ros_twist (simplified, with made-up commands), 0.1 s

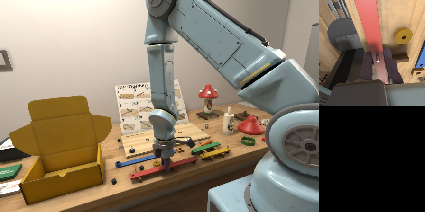R 213 -302 31, 0 0 -100, 1 -100 0, 21. Base. Camera 377 144 403, -30 -91 -29, -94 33 -5

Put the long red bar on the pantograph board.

twist: {linear: {x: -0.003, y: -0.010, z: 0.060}, angular: {x: 0.00, y: 0.00, z: 0.00}}
gripper: {position: 0.000}
cmd_vel: {linear: {x: 0.000, y: 0.000}, angular: {z: 0.00}}
